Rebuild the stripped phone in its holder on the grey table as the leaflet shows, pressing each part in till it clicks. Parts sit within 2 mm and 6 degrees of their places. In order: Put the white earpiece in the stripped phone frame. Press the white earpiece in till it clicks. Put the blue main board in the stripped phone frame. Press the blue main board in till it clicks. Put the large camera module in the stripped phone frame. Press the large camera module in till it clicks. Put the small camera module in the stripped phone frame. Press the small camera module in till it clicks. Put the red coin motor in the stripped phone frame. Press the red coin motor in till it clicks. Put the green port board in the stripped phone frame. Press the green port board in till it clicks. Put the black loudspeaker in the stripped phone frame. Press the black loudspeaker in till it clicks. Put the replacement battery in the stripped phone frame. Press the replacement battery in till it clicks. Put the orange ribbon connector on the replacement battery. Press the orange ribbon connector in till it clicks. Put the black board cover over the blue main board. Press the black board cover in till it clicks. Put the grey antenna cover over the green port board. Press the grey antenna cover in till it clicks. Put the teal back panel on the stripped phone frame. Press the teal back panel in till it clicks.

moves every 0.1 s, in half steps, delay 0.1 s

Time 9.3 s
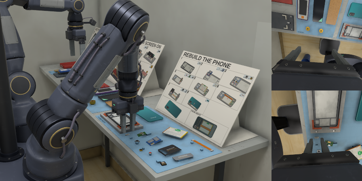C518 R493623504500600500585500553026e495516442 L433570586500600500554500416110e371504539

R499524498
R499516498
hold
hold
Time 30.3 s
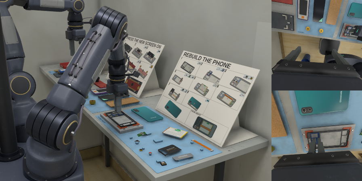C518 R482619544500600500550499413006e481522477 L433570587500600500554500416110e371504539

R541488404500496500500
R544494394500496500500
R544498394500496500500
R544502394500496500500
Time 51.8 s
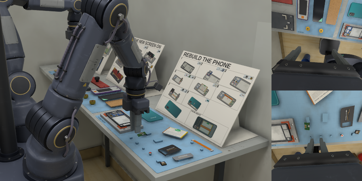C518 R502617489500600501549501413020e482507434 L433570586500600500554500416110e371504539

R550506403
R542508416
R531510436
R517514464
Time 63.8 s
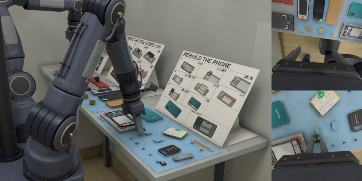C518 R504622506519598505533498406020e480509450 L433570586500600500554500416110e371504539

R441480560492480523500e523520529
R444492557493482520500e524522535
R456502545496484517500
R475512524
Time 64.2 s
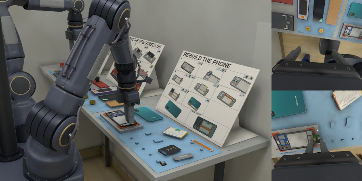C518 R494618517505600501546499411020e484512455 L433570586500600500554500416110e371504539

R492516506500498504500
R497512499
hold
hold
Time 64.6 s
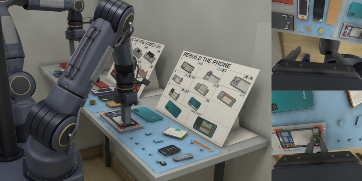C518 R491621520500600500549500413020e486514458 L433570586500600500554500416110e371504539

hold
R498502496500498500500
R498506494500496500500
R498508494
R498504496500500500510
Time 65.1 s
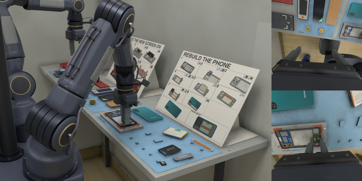C518 R490622520500600500550500414020e486514459 L433570586500600500554500416110e371504539

R499502498500500500505
hold
hold
hold
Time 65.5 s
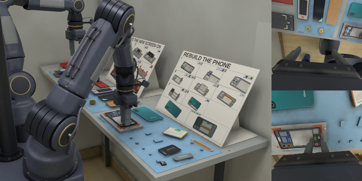C518 R490622520500600500550500414025e486515459 L433570586500600500554500416110e371504539

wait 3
R505496502502502499500
R509494505502502499475
R508496503500502500500
hold
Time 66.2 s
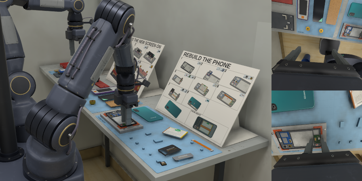C518 R491622521500600500550500413025e486515459 L433570586500600500554500416110e371504539

hold
hold
hold
hold
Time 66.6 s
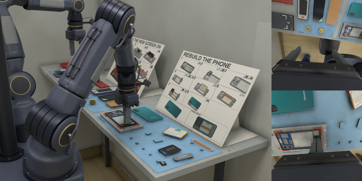C518 R492622521500600500549500413000e487515459 L433570586500600500554500416110e371504539

R499502498
R499508498
R499512498
R499512498
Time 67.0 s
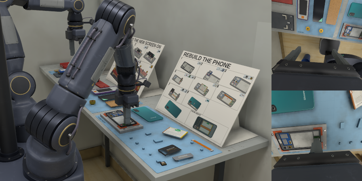C518 R492623521500600500549500413000e487515460 L433570586500600500554500416110e371504539

R499512498
R499512498
hold
hold
R499492498
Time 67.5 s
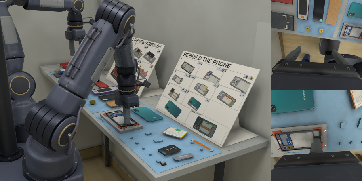C518 R492623521500600500549500413000e487515460 L433570586500600500554500416110e371504539

R501474493500500500528
R512468471502504499500
R524474444502506499500
R541484417500508500500
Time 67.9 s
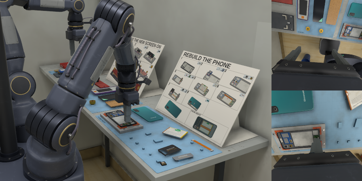C518 R493619519500600500549500413002e486514457 L433570587500600500554500416110e371504539

R549490405500508500500
R553494395500508500500
R552496393500508500500
R552498393500508500500
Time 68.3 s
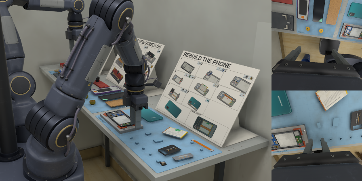C518 R502617501500600500544500410028e485510442 L433570586500600500554500416110e371504539

R551502395498508501500
R552504393498508501500
R552504397500508500500
R553506395500508500500
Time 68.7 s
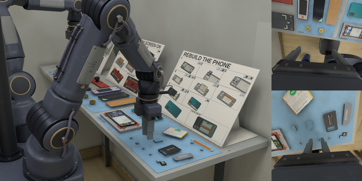C518 R513617480500600500539500408028e483508428 L433570586500600500554500416110e371504539

R549508401499508498500
R543510412499506498500
R530512437500506500500
R517514464
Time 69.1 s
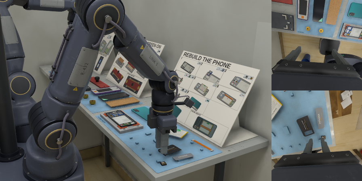C518 R523619460500600501534501406028e481507420 L433570586500600500554500416110e371504539

R505516487
R499510498
hold
R497500499
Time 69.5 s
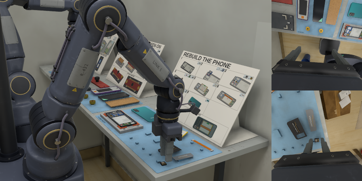C518 R525622455500600501532501405028e482508419 L433570586500600500554500416110e371504539

hold
R497502499
R498512501
R500522500497498499500
R499524498
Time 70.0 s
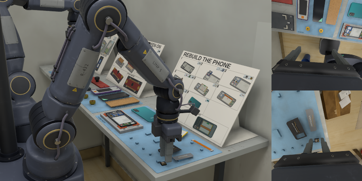C518 R525623455500600501532501405028e483509420 L433570586500600500554500416110e371504539

R497516499500500500500
R497508499
R499502498
hold
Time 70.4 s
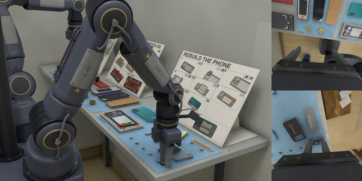C518 R525627455500600500532500405028e486510421 L433570586500600500554500416110e371504539

R499498498500500500487
hold
hold
hold
hold
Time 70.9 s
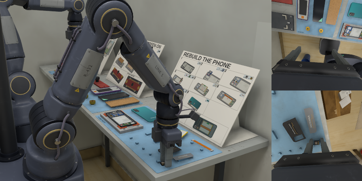C518 R525627455500600500532500405019e486510421 L433570586500600500554500416110e371504539

R497500499500500500496
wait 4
R500484500
R497472503
R490466526502496499500
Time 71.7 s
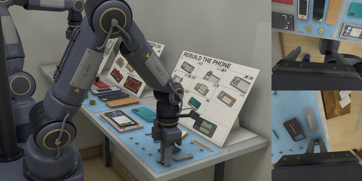C518 R525625455500600500532500405017e485510421 L433570586500600500554500416110e371504539

R477470553500494500500
R467472581500492500500
R463476601500492500500
R459484607500492500500
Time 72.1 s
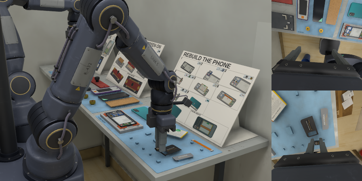C518 R520620468500600500536500407017e483508423 L433570586500600500554500416110e371504539

R456488610500494500500
R457490608502492499500e520510557
R457494608502492499500e520514561
R458496610502492499500
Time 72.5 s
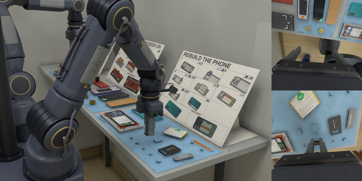C518 R512617490500600500541499409017e486509434 L433570586500600500554500416110e371504539

R457498612500492500500
R457500608501492502500
R460504604503492501500
R466506589502494499500
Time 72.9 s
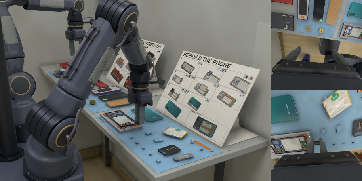C518 R504617513500600499546499411017e488513449 L433570586500600500554500416110e371504539

R474510566502494499500
R485514535
R494516511
R500510500
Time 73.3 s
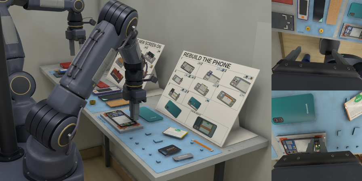C518 R499620526500600500549500413017e488517461 L433570587500600500554500416110e371504539

hold
hold
hold
R501504497
R501508497
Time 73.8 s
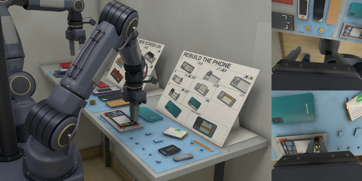C518 R499621526500600500549500413017e489517462 L433570586500600500554500416110e371504539

R501508497
R499504498500500500510
R498502496500500500505
hold
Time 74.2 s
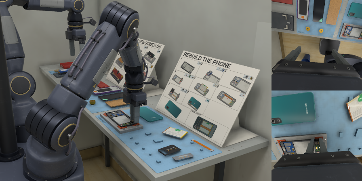C518 R499622526500600500549500413017e489518462 L433570586500600500554500416110e371504539

hold
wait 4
R499498498
R497496499
R491496495500500500500
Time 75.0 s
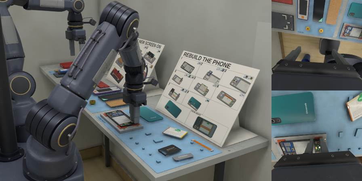C518 R499622525500600500549500413022e489518462 L433570586500600500554500416110e371504539

R484496489500500500478
R487498490
hold
hold
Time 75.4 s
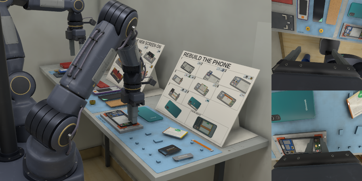C518 R497622524500600500549500413022e488517462 L433570586500600500554500416110e371504539

hold
hold
hold
R499502498
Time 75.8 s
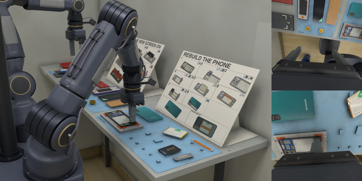C518 R497622524500600500549500413000e488517462 L433570586500600500554500416110e371504539

R499506498
R499510498
R499512498
hold
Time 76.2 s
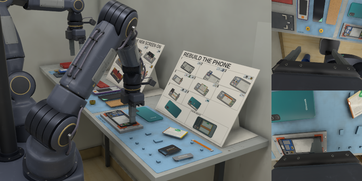C518 R497623524500600500549500413000e488517462 L433570586500600500554500416110e371504539

R499512498
R497512499
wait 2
R497492499
R501474497500498500540
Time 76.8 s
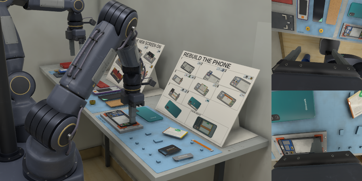C518 R497623524500600500549500413000e488517462 L433570586500600500554500416110e371504539

R521464489500490500540
R546468476500482500540
R574478464500474500540
R587484460500472500540
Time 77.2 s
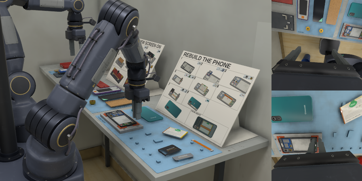C518 R503617522500600500557500418018e489516458 L433570586500600500554500416110e371504539

R595490457500470500540
R595496457500472500540
R597502456500472500535
R595506457500472500500
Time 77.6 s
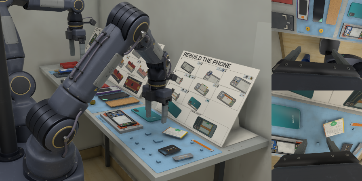C518 R523615513500600500572500431076e496518451 L433570586500600500554500416110e371504539

R578510464500474500500
R556512474501480497500
R531516482501488497500
R510516493
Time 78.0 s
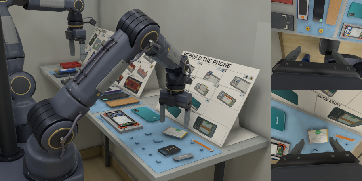C518 R538618507500600500583500444089e502523447 L433570586500600500554500416110e371504539

R499512498
R497504499500500500500
hold
hold
R499512498
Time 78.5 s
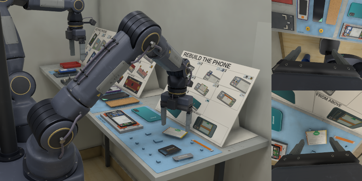C518 R538620506500600500584500445089e503524447 L433570586500600500554500416110e371504539

R499526498e513514505
R499530498e515516504
R499518498
R497508499
